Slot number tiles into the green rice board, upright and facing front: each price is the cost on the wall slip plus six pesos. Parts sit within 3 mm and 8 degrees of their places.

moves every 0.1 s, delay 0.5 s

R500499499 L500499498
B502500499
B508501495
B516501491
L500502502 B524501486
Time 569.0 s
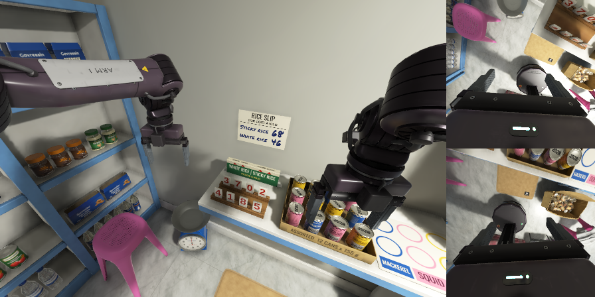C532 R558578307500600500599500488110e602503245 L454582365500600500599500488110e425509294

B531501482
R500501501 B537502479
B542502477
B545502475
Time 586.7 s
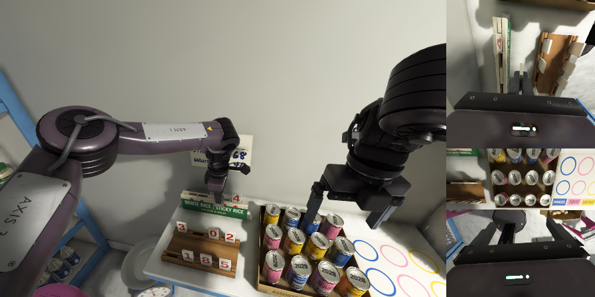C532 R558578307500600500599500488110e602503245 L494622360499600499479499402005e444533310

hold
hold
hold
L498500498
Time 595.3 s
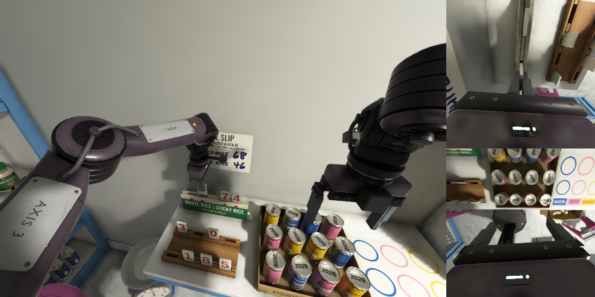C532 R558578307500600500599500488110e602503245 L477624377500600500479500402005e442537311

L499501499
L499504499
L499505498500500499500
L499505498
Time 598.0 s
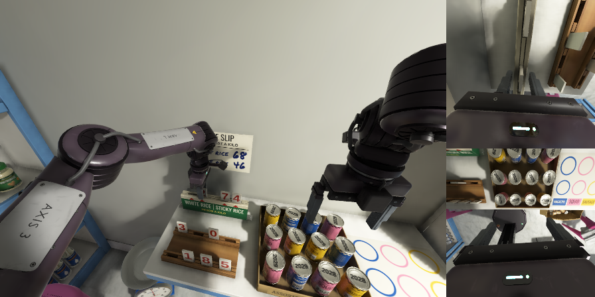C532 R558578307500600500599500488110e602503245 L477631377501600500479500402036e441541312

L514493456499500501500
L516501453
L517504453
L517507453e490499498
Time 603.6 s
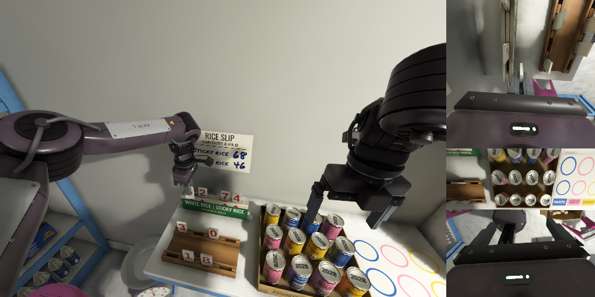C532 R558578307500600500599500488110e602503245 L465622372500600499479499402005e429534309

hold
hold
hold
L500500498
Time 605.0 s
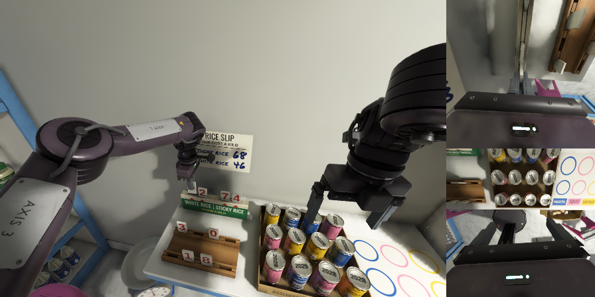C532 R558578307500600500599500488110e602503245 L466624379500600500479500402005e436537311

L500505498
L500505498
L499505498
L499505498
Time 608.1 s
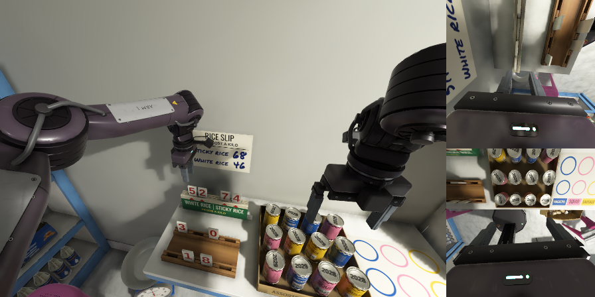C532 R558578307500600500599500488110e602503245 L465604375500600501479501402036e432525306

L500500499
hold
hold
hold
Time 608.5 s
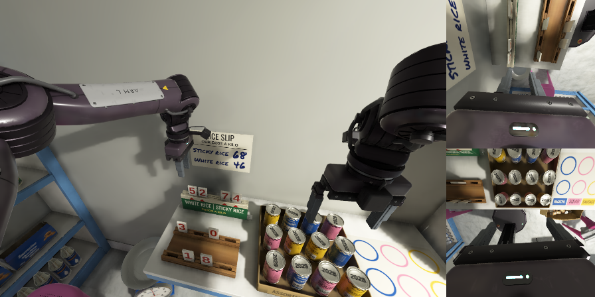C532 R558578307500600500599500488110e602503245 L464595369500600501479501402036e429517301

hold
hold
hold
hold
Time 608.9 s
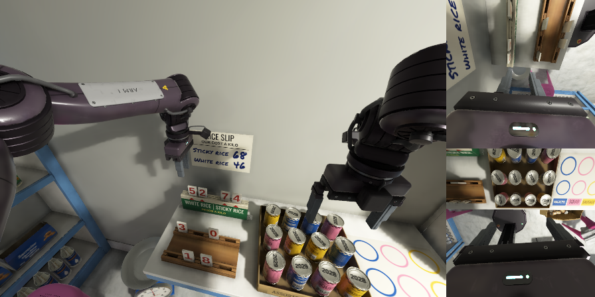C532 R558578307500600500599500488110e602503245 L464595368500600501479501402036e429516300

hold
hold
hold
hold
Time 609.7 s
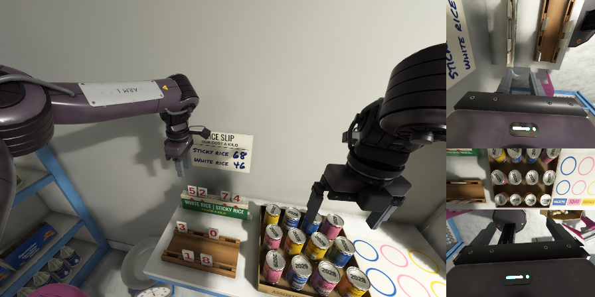C532 R558578307500600500599500488110e602503245 L464594368500600501479501402036e429516301

done
